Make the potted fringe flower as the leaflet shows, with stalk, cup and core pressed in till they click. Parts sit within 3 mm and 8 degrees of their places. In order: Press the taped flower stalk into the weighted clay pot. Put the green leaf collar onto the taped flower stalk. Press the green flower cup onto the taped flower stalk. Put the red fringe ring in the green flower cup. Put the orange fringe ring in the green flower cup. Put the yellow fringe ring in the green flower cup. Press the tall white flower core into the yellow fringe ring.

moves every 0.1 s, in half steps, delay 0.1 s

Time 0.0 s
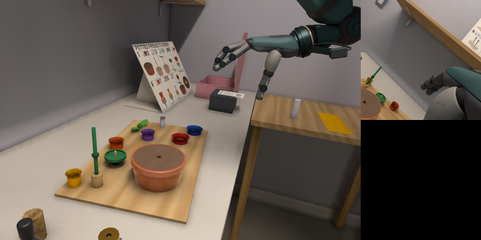C522 R536532382453588503413453515096t515488623i521606624m504606625e524436388

hold
R500506500
R500520500e500520500
R500534500e500536500
R500542500e500544500
R500544500e500544500
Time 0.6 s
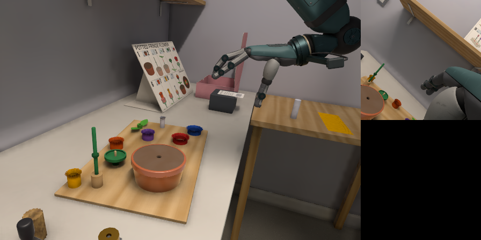C522 R536539382453588503413453515096t515488623i521606624m504606625e524443388

R500538500e500538500
R500524500e500524500
hold
hold
hold
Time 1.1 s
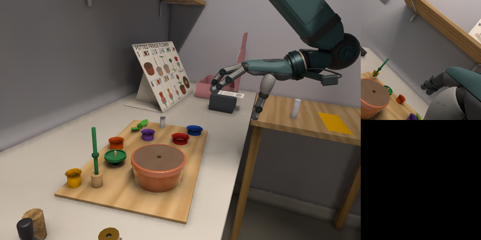C522 R536544382453588503413453515096t515488623i521606624m504606625e524448388

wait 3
Ri501500500m501500500
Ri502500500
Rm502500500
hold
hold
Ri501500500
hold
R498500501t500504501i500494501m500495500
R479500492501496496500t500511501i500485501m500488500
R453500484499492492500t500512501i500486501m500488500
R427500478500488487500t500513500i500489500m500488500
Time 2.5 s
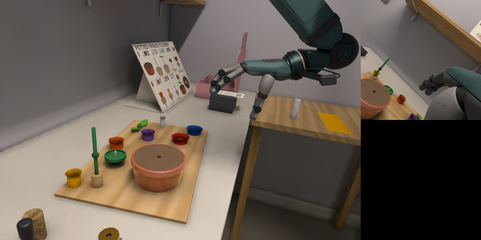C522 R533544381455589502412455513086t515495624i524595626m506598625e523442385

R408502471501486483500t500511500i500489500m500488500
R401500467500486481500t500512500i500489500m500488500
R401500467500488481500t500513500i500489500m500488500
R403500467500488481500t500511500i500488500m500488500
R403500467502490480500t500510500i500488500m500488500
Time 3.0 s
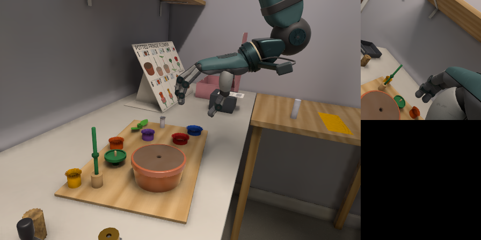C522 R510545373468595498405468503054t515511624i524580626m506582625e523422377

R401500467503490482500t500509500i500494500m500488500
R403500467503492482500t500509500i500495500m500495500
R403502467502492480500t500503500m500496500
R402502465503492482500t500504500
R403506467503494482500t500505499i500496499m500495499
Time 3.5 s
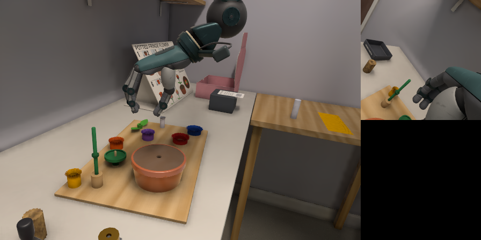C522 R481546363487599499401487493028t515524625i524568626m506568625e526410370

R407508467503494482500t500502500i500499500m500499500
R426510474502496487500
R446510482501498491500
R473506490501498496500
R492500496
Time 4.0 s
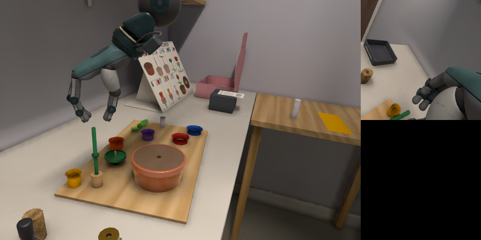C522 R461549356500600500401500489025t515527624i524566626m506566625e525416367

hold
hold
hold
R505506503
R508516504
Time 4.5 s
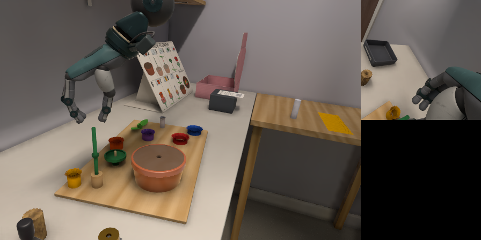C522 R461549356500600500401500488025t515527624i524566626m506566625e525416367

R505534503
R500550500
R500562500
R500568500
R503562501
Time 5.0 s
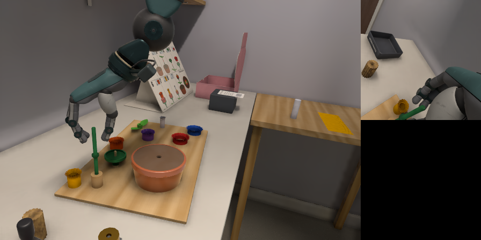C522 R462564356500600500401500488025t515527624i524566626m506566625e523429367

R503548501
R500526500
hold
hold
Rt500505500i500494500m500495500
hold
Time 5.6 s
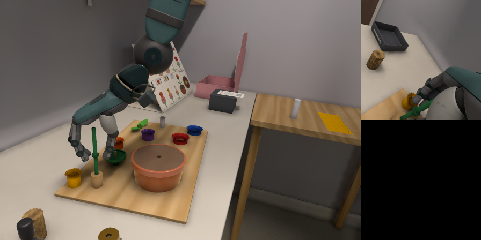C522 R462570356500600500401500488025t515527624i524566626m506566625e523436367

Rt500505500i500494500m500495500
Rt500505500i500493500m500495500
Rt500505500i500494500m500495500
Rt500505500i500493500m500495500
Rt500500499i500498499m500494500
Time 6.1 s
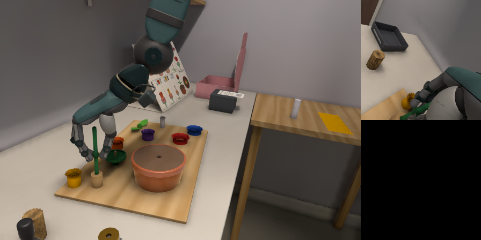C522 R462570356500600500401500488009t515533625i524557626m506558626e523436367

Rt500504499i499496499m500498499
Rt501509497i499495498m500497498
Rt501515496i499493498m500497497
Rt502515495i498493497m500495497
Ri498492497m500494497
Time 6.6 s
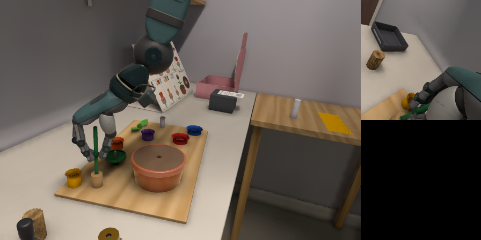C522 R462570356500600500401500488006t515535624i524555626m506557625e523436367

hold
Rt501512496
hold
R500496500
R500478500
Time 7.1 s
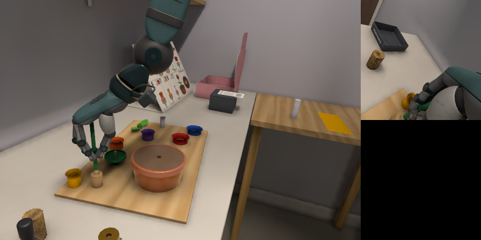C522 R462570356500600500401500488000t516541623i524551625m506555624e523436367

R500458500
R504444501
R514438504
R538444513500502500500
R566456520
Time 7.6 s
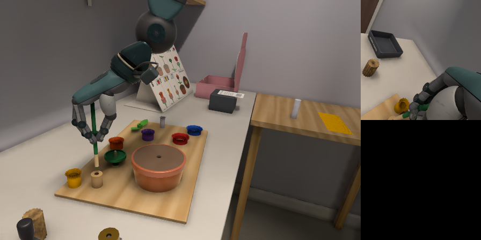C522 R464557357499600500401499489000t516541623i523551624m506555624e524420368

R580470524499504498500
R585484527499504498500
R585498527499504498500
R581508524499504498500
R565510519500504500500
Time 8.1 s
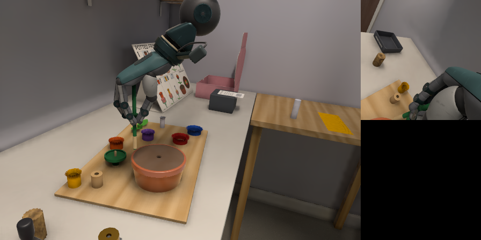C522 R486552364500600500400500493000t516541623i523551624m506555624e525412371

R545508515
R524506509
hold
hold
hold
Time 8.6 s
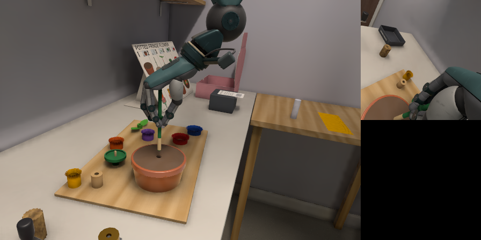C522 R494553366500600500400500494000t516541623i523551624m506555624e525413372

hold
R500504500504494501500
R501510497508488504500
R503512497510486505500
R503512497510484505500
R501510497510484505500
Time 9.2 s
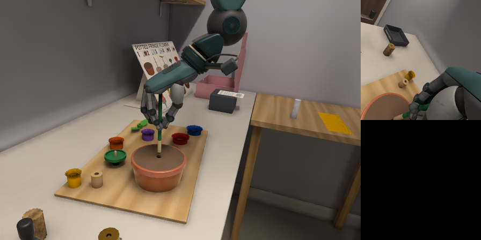C522 R495555366497600506401498485000t516541623i523551624m506555624e524415371

R502510499508488506500
R502514499505492503500
R500518500
R500526500
R502532499
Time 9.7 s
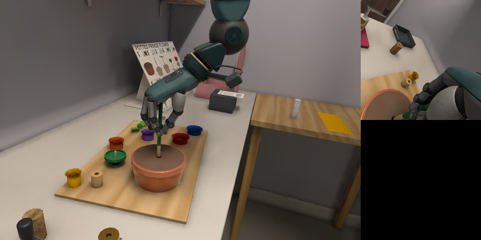C522 R495560366494599511403496477000t516541623i523551624m506555624e523421370

R500534500
R500530500
R502518499t500503499i499501499m500499499
Rt500494501i500508501m500505501
Rt499488502i501513501m500510501
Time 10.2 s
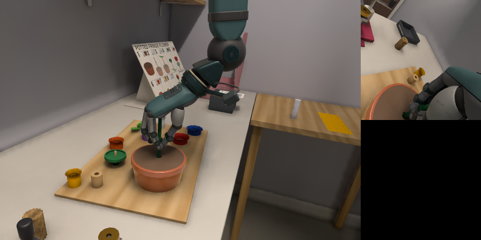C522 R495566366493599511403496477000t516541622i523551624m506555624e523427370

Rt499487502i501513501m500510501
Rt500492501
Rt500497500i500503500m500502500
hold
hold
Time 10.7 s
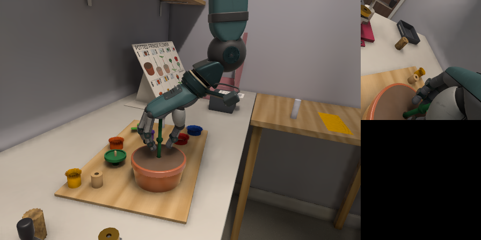C522 R495567366493599511403496477021t515529624i524565625m506565625e523427370

hold
hold
hold
hold
R499492503496506499500
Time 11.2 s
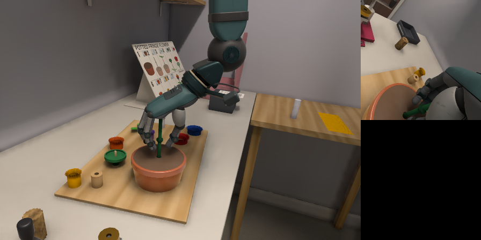C522 R495567366493599511403496477021t515529624i524565625m506565625e523427370

R499484503491512497500
R501480502490516495500
R499478503489516493500
R499480503490514495500
R499484503492512496500
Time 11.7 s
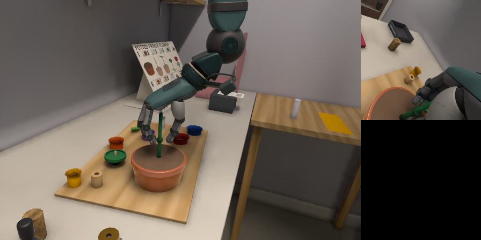C522 R495562366498600503401499489021t515529624i524565625m506565625e523421371

R501492502495508497500
hold
R500498500
Rt500505500i500496500m500495500
hold
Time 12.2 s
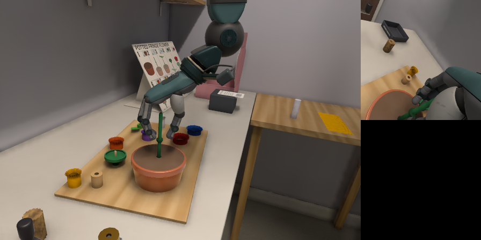C522 R495560366500600500400500494020t515530624i524564625m506564625e523420371

Ri500496500m500495500
Rt500504500i500496500m500495500
Ri500496500m500495500
Rt500503500i500496500m500495500
Rt500504500i500495500m500495500
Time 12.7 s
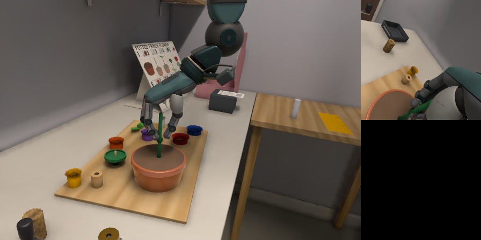C522 R495560366500600500400500494006t515536624i524558625m506556625e523420371

Ri500495500m500495500
Rt500504500i500495500m500496500
Rt499500500i500498500m500499500
Rt500505498i499498499m500498498
Rt501509496i498496498m500496497
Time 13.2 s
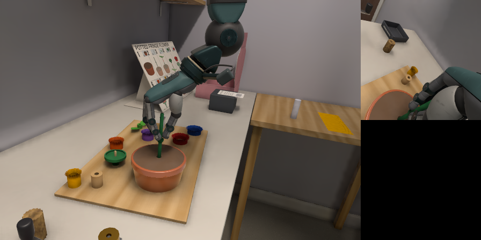C522 R495560366500600500400500494000t515538624i524553626m506552625e523420371

R500502500t501513496i498495498m499495497
R500508500t501511496
R500514500
R502518499i498492497m500498499
R503522501i498493497
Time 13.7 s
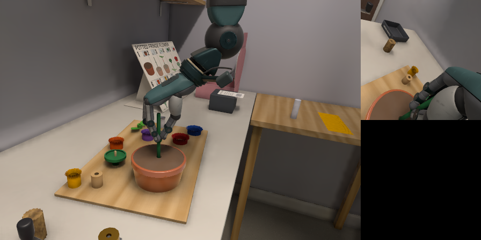C522 R495562366499600500400499494000t515543623i524554626m505548622e523421371

R503522501t502509497m500498500
hold
hold
R503494503t501510497m500500501
R503466503t501502499i500501500m501507503
R498432501t500488501i500511500m501518502
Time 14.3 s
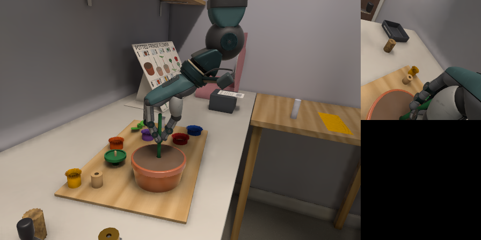C522 R495561366500600500400500494000t515542623i524554625m505548623e524419371

R498408501t500478501i501520501m501523502
R500420500t500478501i501519500m500518500
R501446502t500486500i500512500m500513500
R498474501m500506500
Rt500499500
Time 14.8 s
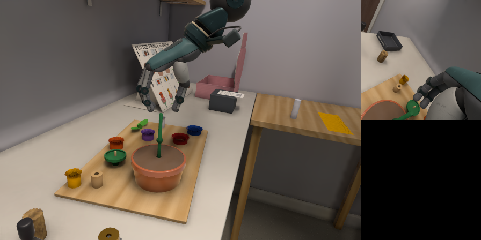C522 R495542366499600500400499494039t515520624i524574625m506573625e529402372

hold
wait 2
Rt499497501i499504501m500496498
Rt499487502i497515502m499483488
Rt500477501i496522501m499470467
Rt501474498i495525497m500475458
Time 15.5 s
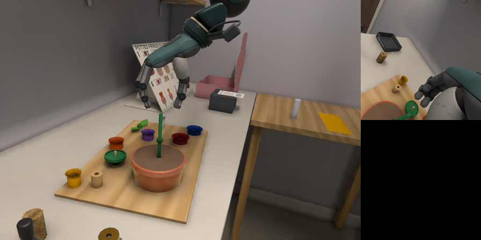C522 R495542366500600500400500494047t515511626i522584627m506563618e529402372

Rt501481497i494517496m501487464
Rm501498484
Rm500499494
Rm500500496
hold
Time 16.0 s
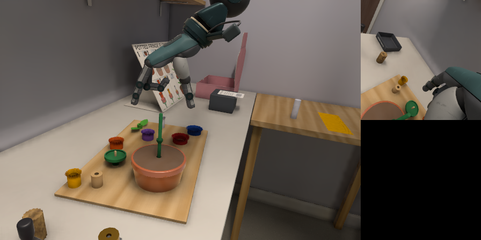C522 R495542366500600500400500494071t516489623i516605624m506543577e529402372

Rm500500498
hold
R499500504t500504501i500492502
R492508521500506500500t500511501i500482502
R485520545500512500500t500513501
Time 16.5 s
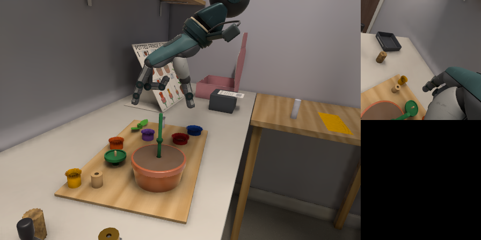C522 R494543368500600500400500496063t516493624i516597625m506543574e528402373

R478530568500516500500t500513500i500488500
R473536585500520500500t499511500i499489500
R471538592500522500500t499512500i499489500
R470538594500520500500t500513500i500488500
R471538596500520500500t500511500i500488500
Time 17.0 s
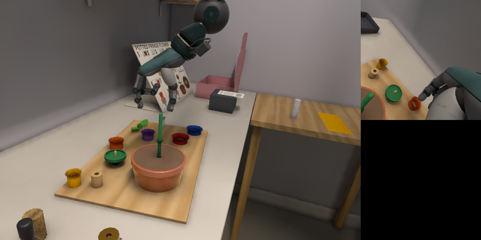C522 R486553389500600500401500514033t515512625i515577626m506543574e526412388

R471540596501520502500t500510500i500494500
R471538596501518502500t500509500i500494500
R471538596502518499500t500499500
R472538593500516500500t501503499i501491498m500500499
R472538593501516502500t500501500i500498500m500501500
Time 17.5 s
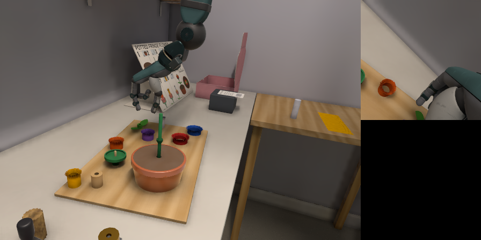C522 R478564414501600499405501531020t515521624i515567625m506543574e527426403

R472538593501516502500t500507499i500495499m500500499
R473536591501514502500t500502500i499503500m500500501
R478530575503510501500t500503499i500498499m500500501
R485522556502506499500t500501501i500503501
R491510530500504500500i500502501
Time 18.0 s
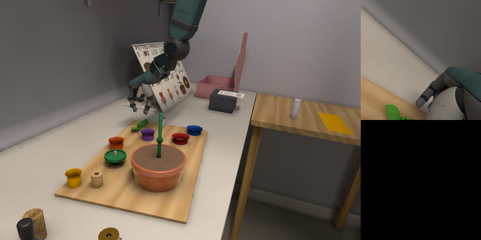C522 R471573435501600500409501542014t515526624i516566625m506544574e530439412

R497502511501502502500
hold
hold
hold
R502526499
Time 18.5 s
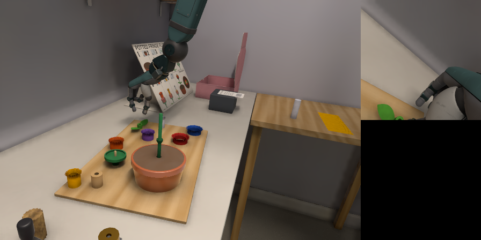C522 R470573437500600500409500543014t515526625i515568626m506544575e530440413

R504554499
R504560499
R502550499
R502530499
R502510499
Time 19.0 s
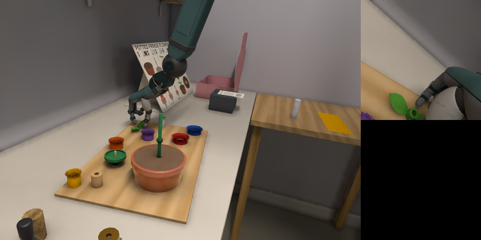C522 R471586437500600500409500543014t515526625i515568626m506544575e532453412

hold
Rt500507500i500494500
hold
Ri500494500
Rt500506500i501494500
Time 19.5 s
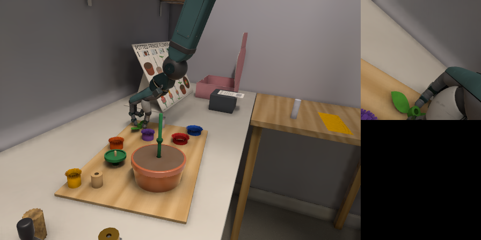C522 R471586436500600500409500543006t515532625i515563626m506544575e532453412

Rt500503499i500497499
Rt500505498i500495498m500500497
hold
Rt501507498i501493499m500500497
Ri501494499m500500497
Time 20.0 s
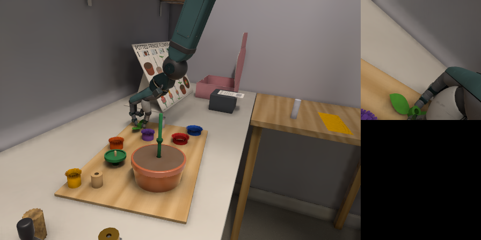C522 R471586436500600500409500543005t515533624i515561626m506544572e532453412

Rm500500497
hold
R500496500
R500476500
R501454497
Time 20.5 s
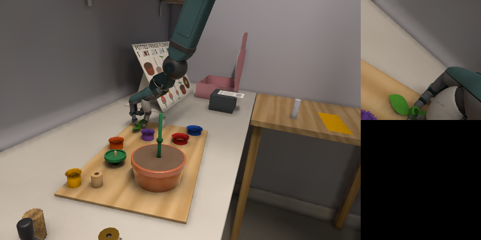C522 R471584436500600500409500543004t515533625i516561626m506544569e532451412

R503436491
R506430481500498500500
R512430465499494498500
R517434448499492498500
R520442432500488500500
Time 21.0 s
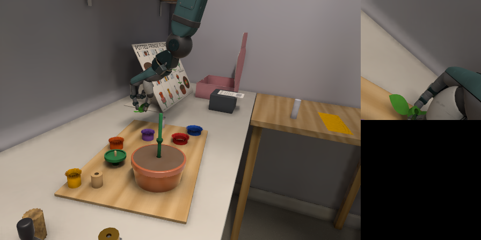C522 R474566429500600500408499539004t515533625i516561626m506544569e529430410

R524452420499486498500
R525456416499486498500
R526456413500486500500
R526458413500484500500
R526458412499484498500
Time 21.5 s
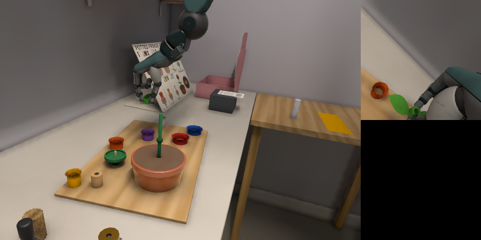C522 R481553407499600501403499526004t515533625i516561626m506544569e527414398

R525458410499482498500
R527460409499482498500
R527464409499482498500
R528472407500480500500
R528484405500478500500
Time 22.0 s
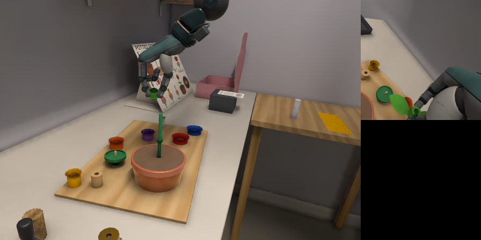C522 R488543386500600500401500510004t515533625i516561626m506544569e528404387

R527494409499480498500
R522502425497484499500
R516508446498488501500
R509508470
R503502489500498500500
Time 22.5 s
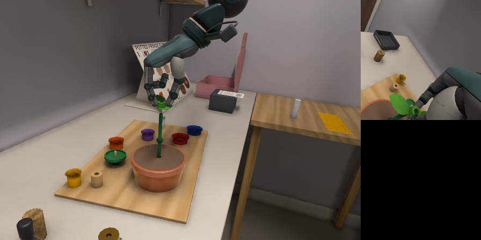C522 R494543367500600500400500495004t515533625i516561626m506544569e528402372

hold
R499500498
hold
R500500500500500500500
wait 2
R500502500499500504500
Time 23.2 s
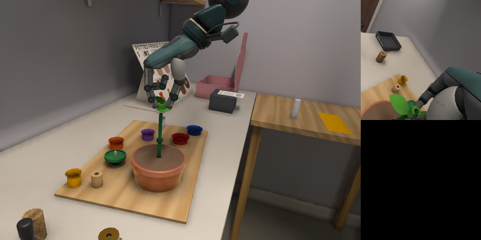C522 R494543366500600500400500494004t515533625i516561626m506544569e528402372

R500506500501500508500
R500514500
R500520500499500503500
R500524500498504501500
R501526502496506499500
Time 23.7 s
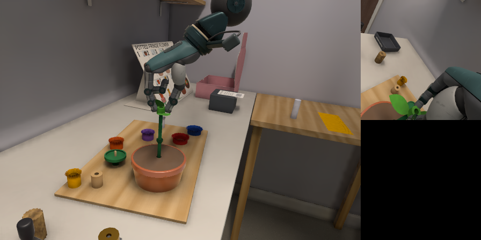C522 R494546366496600500400496494004t515533625i516561626m506544569e526408372

R501520502492510501500
R501510502490514501500
R501506502488516502500
R501506502488516502500
R501506504490516501500
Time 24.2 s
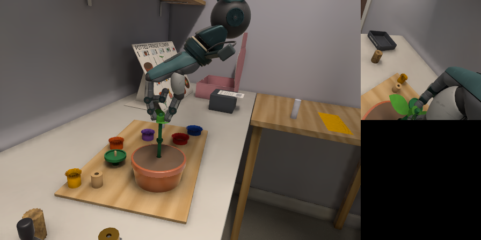C522 R494550366495599491400495507004t515533625i516561626m506544569e525412373

R501506504489514499500
R501506502487514500500
R501506502488516502500
R501508504488516502500
R501508504488514502500
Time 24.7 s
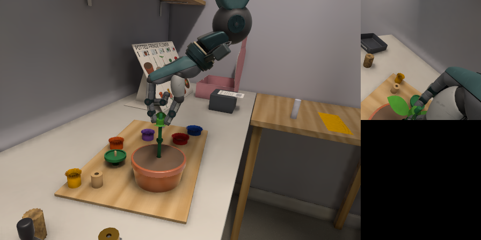C522 R494552366492598481402496522004t515533625i516561626m506544569e524415374

R501506502490514501500
R503508501487514500500
R503512501487516500500
R501516502490514501500
R501526502494510500500
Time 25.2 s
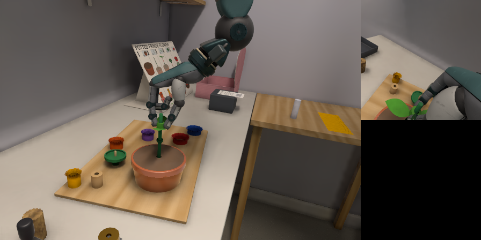C522 R494555366488595471406499535004t515533624i516561626m506544569e524419374

R501534502496504501500t501505499i500495499m500500499
R501524502498502501500t500502500i500498500
Rt500499500i500501500m500500501
Rt500497500i500503500m500500501
Rt500495500i500505500
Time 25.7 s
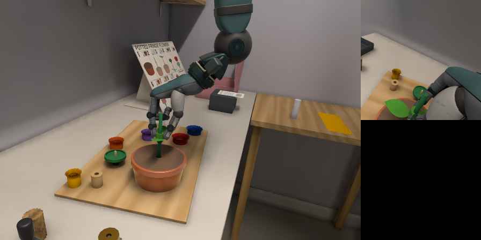C522 R494560366487594469408500539006t515532625i515562626m506544569e523424375

Rt500494499i500507499m500500502
Rt500496499i499504499
Rt500498500m500500502
Rm500500502
Ri500499500m500500502
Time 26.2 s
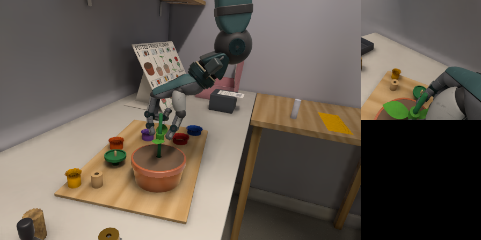C522 R494560367487594469408500539014t515526625i515567625m506544573e523424375

Rt500501500
Rm500500502
hold
R501498502502498499500t500494500i500506500
R502492508506494498500t500490500i500510500
R503484516511488496500
R506476523519482494500
R504478526519482494500
